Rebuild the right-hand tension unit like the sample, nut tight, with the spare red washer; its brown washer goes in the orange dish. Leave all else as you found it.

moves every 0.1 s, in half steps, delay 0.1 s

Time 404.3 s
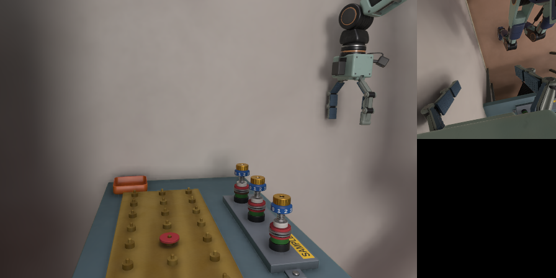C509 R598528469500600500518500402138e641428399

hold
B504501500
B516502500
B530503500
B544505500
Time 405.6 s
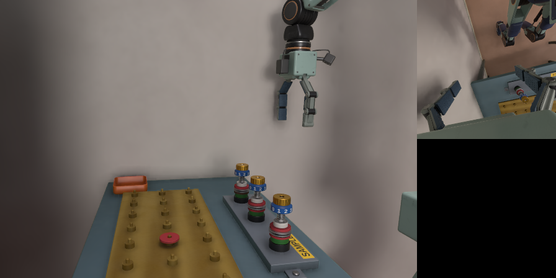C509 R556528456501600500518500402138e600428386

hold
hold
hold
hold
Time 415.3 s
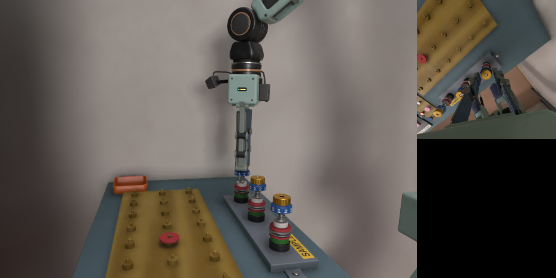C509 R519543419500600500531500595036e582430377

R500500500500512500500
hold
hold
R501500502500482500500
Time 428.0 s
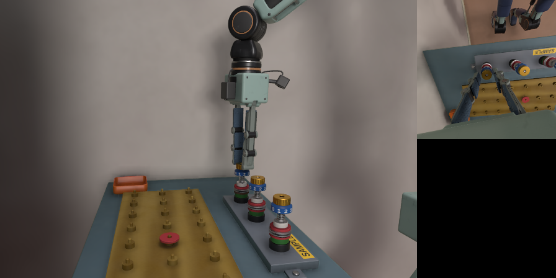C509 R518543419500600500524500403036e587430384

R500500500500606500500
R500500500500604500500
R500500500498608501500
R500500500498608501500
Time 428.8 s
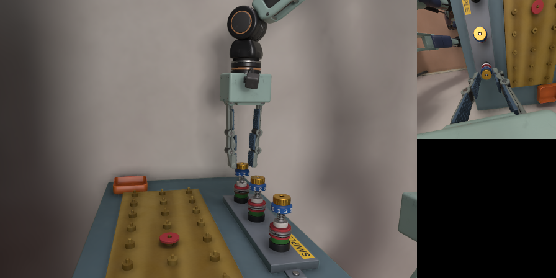C509 R518543419500600500402500481036e585430381

R499500498500604500500
R500500500500606500500
R501500502500606500500
R500500500500606500500
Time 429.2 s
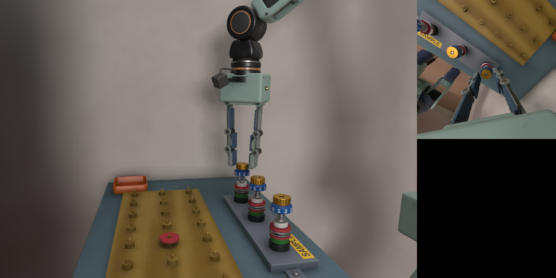C509 R518543419500600500413500549036e584430379

R500500500501606502500
R500500500501604502500
R500500500500606500500
R500500500500602500500
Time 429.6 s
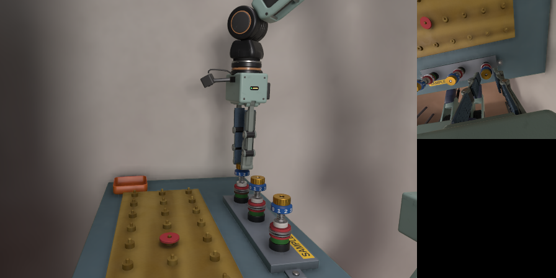C509 R519543419500600500485500599036e583430377

R500500500500578500500
R500500500500550500485
R500500500500528500500
R500500500500514500500
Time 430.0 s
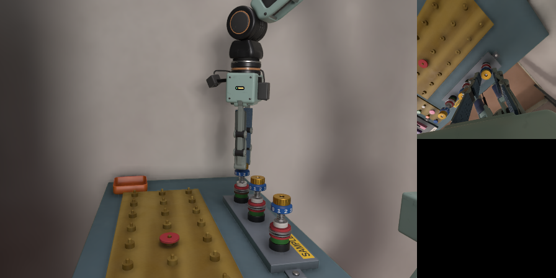C509 R518543419500600500534500594033e582430376

hold
hold
R501500502500482500500
R501500502500460500500
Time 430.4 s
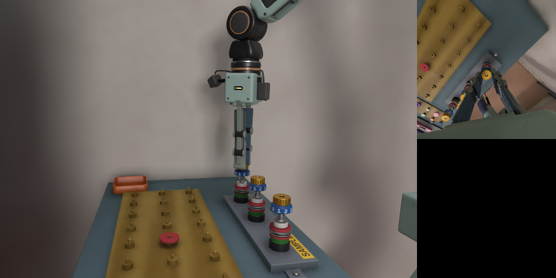C509 R518543418500600500538500593026e582430376

R501500502500432500500
R501500502500406500500
R501500502500394500500e510498515
R501500502500394500500
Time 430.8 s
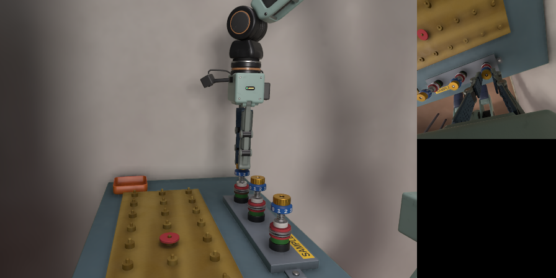C509 R518543418500600500481500598026e583430377

R501500502500394500500
R501500502502392499500
R501500502502394499500
R501500502500394500500
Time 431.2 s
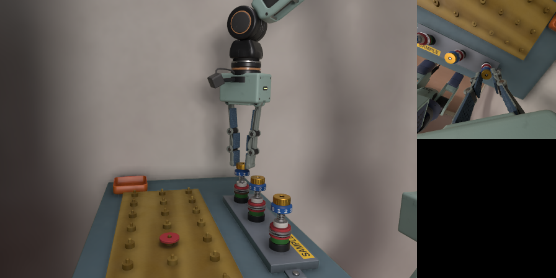C509 R518543418500600500416500554026e584430379

R501500502500392500500
R501500502500392500500
R501500502502396499500
R501500502502394499500
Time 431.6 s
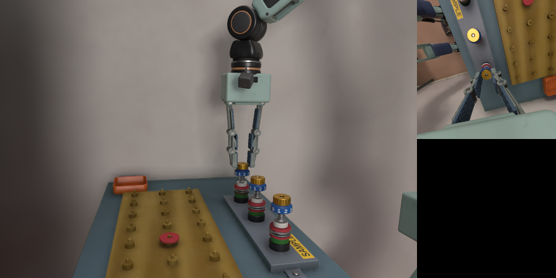C509 R518543418500600500403500475026e585430381

R501500502500394500500
R501500502500394500500
R501500502500394500500
R501500502502392499500
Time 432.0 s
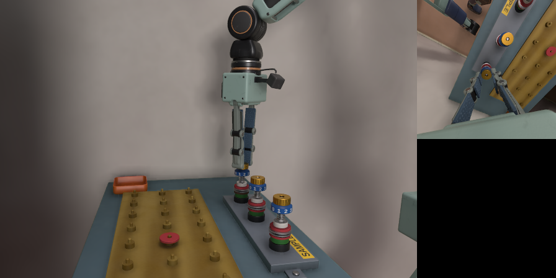C509 R518543418500600500442500419026e586430382

R500500500502394499500
R500500500500394500500
R500500500502392499500
R500500500503392501500e509500514
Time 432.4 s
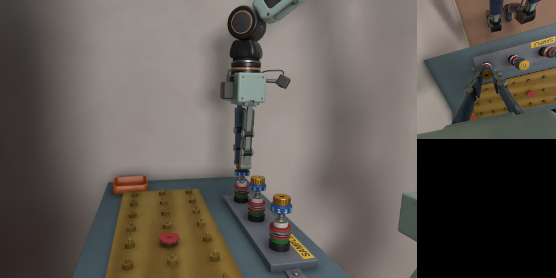C509 R518543419500600499529499404026e587430384

R500500500501392502500
R501500502500392500500
R500500500502396499500
R500500500502394499500
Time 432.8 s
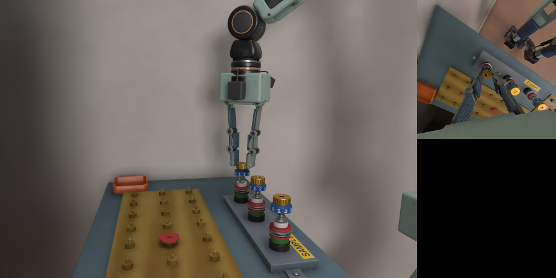C509 R518543419500600500590500456026e588430387

R500500500500394500500
R500500500500394500500
R500500500500392500500
R500500500500398500500
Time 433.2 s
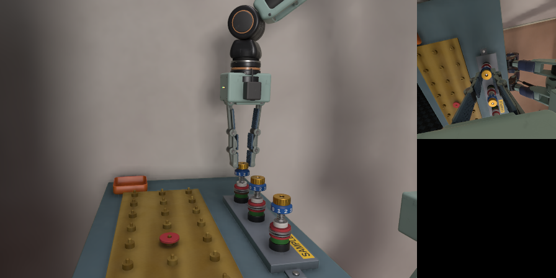C509 R518543419500600500594500535026e589431388

R500500500500422500500
R500500500500450500500
R500500500500474500500
hold
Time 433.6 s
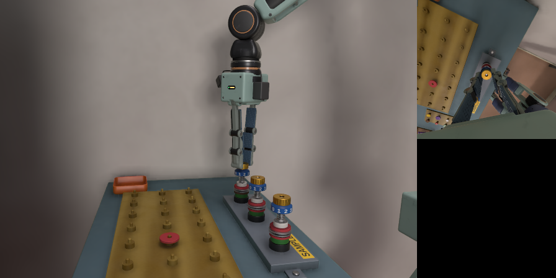C509 R518543419500600500564500577026e590431390

hold
R500500500500518500510
R500500500500540500500
R500500500500568500500
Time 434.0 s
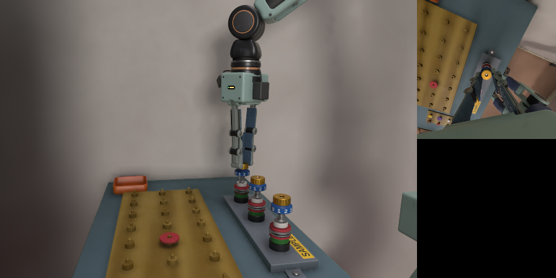C509 R518543419500600500570500571030e590431390

R500500500500592500500
R500500500500604500500
R500498500500606500500
R500498500500606500500
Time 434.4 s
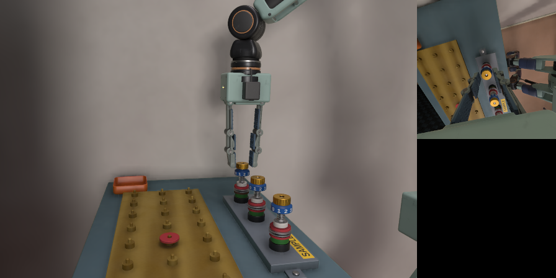C509 R518543419500600500600500509036e589430388

R500500500500606500500
R500500500500606500500
R500500500500604500500
R500500500500606500500e501500497
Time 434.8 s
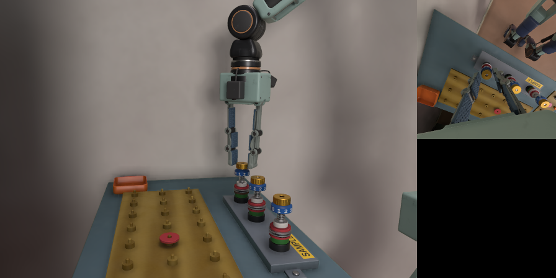C509 R518542419500600500575500434036e588430385

R500500500500606500500
R501500502500606500500
R499500498500606500500
R500500500498604501500
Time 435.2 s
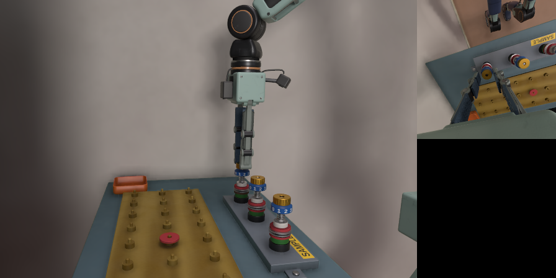C509 R518542419500600500504500400036e587430384

R500500500499606503500
R500500500500606500500
R500500500500606500500
R501500502500606500500
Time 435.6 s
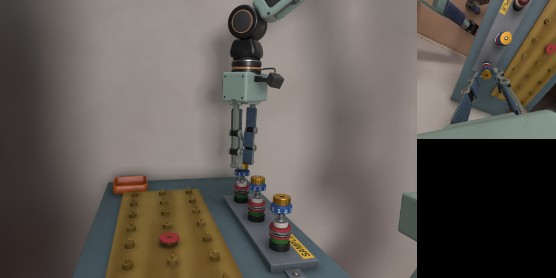C509 R518542419500600500430500428036e586430382

R502500499500604500500
R500500500500606500500
R500500500500606500500
R500500500498604501500
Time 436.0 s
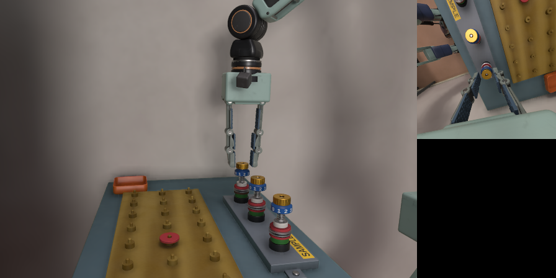C509 R519542419500600500400500500036e585430380

R500500500498606501500
R500500500500608500500
R500500500500608500500
R500500500500606500500e499500498
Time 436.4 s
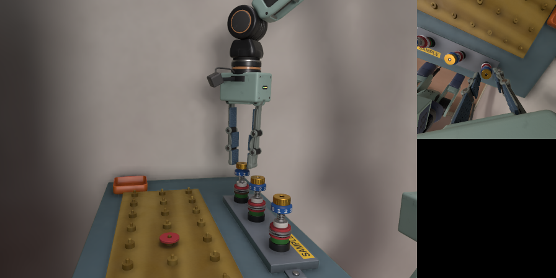C509 R518542419500600500431500573036e584430378

R500500500500606500500
R500500500500606500500
R500500500500602500500
R500500500500578500500
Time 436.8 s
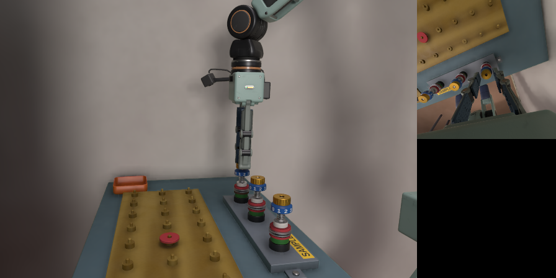C509 R519543419500600500505500600036e583430377

R500500500500550500485
R500500500500528500500
R500500500500512500500
hold
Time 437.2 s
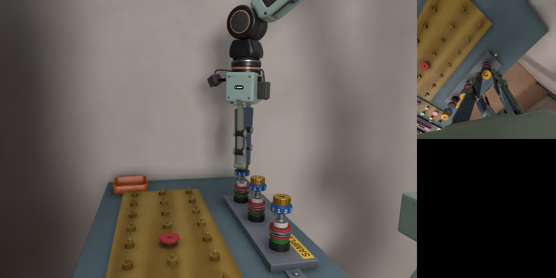C509 R518543418500600500539500592027e583430376

hold
hold
hold
R501500502500482500500
R501500502500460500500
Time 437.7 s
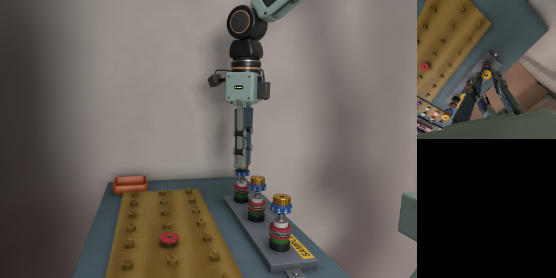C509 R518543418500600500538500593026e583430376

R501500502500432500500
R501500502500408500500
R501500502500394500500
R501500502500392500500
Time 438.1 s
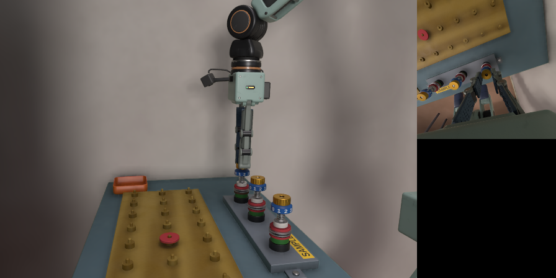C509 R518543418500600500481500598026e583430377

R500500500502394499500
R500500500502394499500
R500500500500394500500
R501500502500392500500
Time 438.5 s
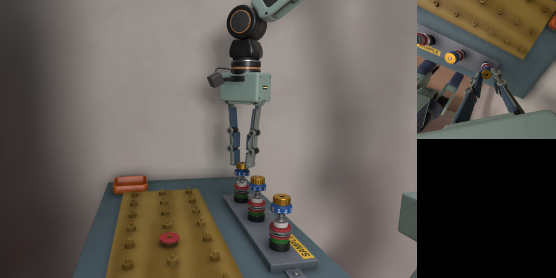C509 R518542419500600500416500554026e584430379

R500500500500394500500
R500500500500394500500
R500500500500392500500
R500500500500394500500e509500514
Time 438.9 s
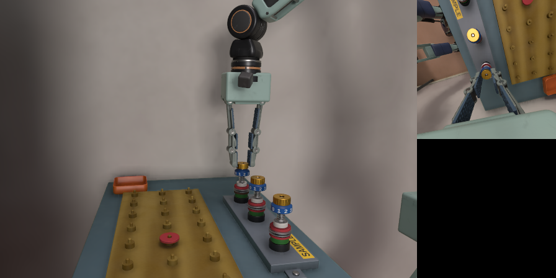C509 R518542419500600500403500476026e585430380

R500500500500394500500
R500500500500394500500
R500500500502392499500
R500500500500396500500
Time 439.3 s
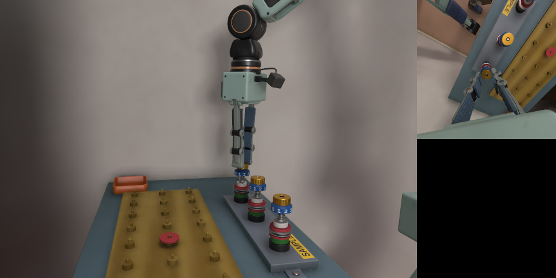C509 R518542419500600500451500413026e586430383

R503500501500394500500
R503500501502392499500
R501500502502394499500
R501500502502396499500
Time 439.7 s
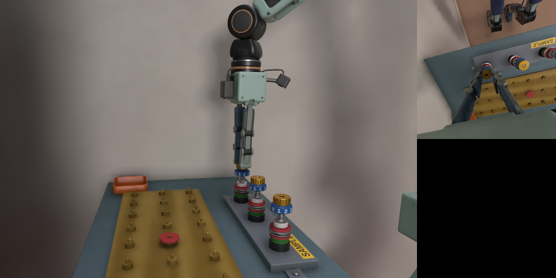C509 R518542418500600500529500404026e587430384

R501500502502392499500
R501500502500392500500
R501498502501394502500
R501498502503394501500
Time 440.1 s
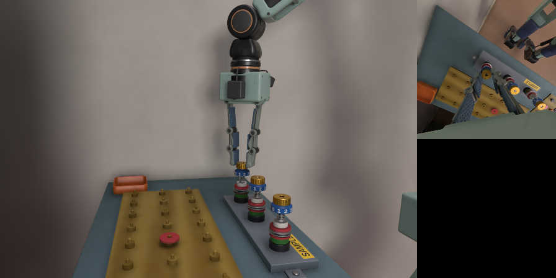C509 R518542418500600499590499456026e588430386

R501498502503394501500
R501496502500392500500e511500513
R501496502500392500500
R501496502500398500500
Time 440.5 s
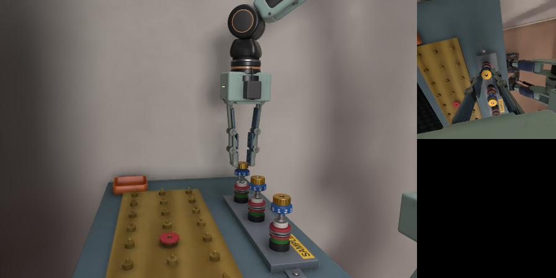C509 R518542418500600500594500534026e589431388

R501496502501420502500
R501496502501448502500
R500496500500476500500
R500496500500492500500
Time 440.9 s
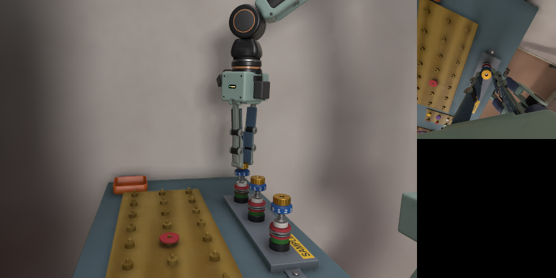C509 R518542418500600500564500577026e590431390

hold
hold
R500500500
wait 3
R500498500500518500510
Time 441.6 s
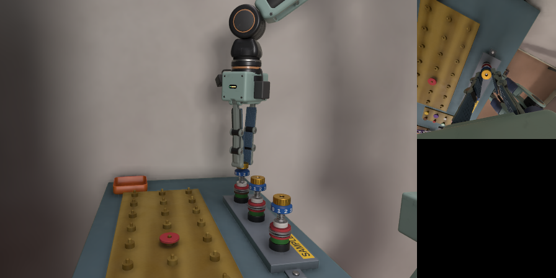C509 R518542418500600500563500578026e590431390

R501496502500540500500
R503496501500568500500
R502500499500592500500
R500502500500602500500
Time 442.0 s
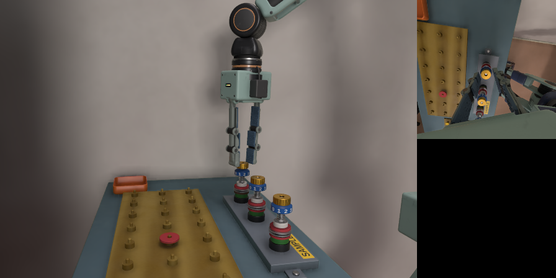C509 R519542419500600500588500548036e590430388

R498500501500606500500
R499500498500606500500
R499500498500606500500
R500500500498606501500
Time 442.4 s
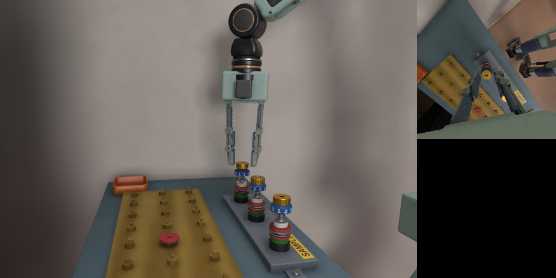C509 R519542419500600500595500470036e589430386

R500500500498606501500
R500500500500606500500
R500500500500606500500
R500502500500606500500
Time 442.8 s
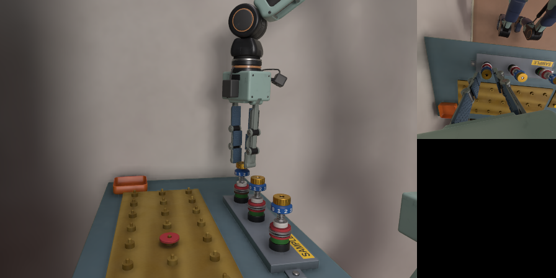C509 R518542419500600500544500410036e588430384

R500502500500608500500
R500500500498606501500
R500500500498604501500
R500500500500604500500
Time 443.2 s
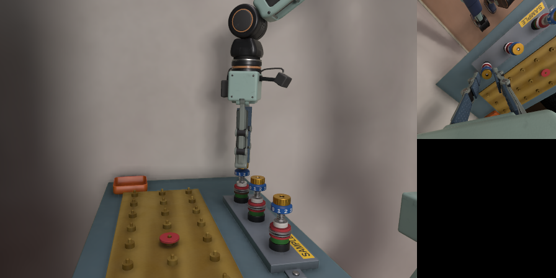C509 R519542419500600500464500407036e587430382

R500500500500606500500
R500500500498606501500e500500500
R500500500498606501500
R500500500500606500500
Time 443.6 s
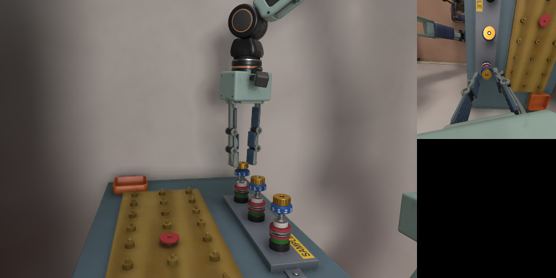C509 R519542419500600500408500460036e586430381

R499500498500606500500
R500502500500606500500
R501502502500606500500
R500500500500606500500
